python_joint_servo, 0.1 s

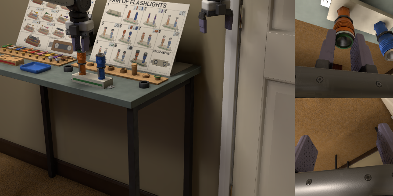R joints -48 3 0 132 0 -84 0, 104 -251 207, 0 -3 -100, 4 -100 3, 94. L joints 12 45 -66 106 30 -70 17, 270 229 135, 0 0 -100, -68 -73 0, 26. Torso joints 761. Base. Camera -1505 541 609, 89 -29 -36, -31 -95 -1
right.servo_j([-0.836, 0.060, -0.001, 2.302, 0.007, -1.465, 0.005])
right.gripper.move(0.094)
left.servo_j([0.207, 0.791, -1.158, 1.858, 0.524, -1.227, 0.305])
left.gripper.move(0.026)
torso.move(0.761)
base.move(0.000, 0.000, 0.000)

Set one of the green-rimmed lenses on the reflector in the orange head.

left.gripper.move(0.043)
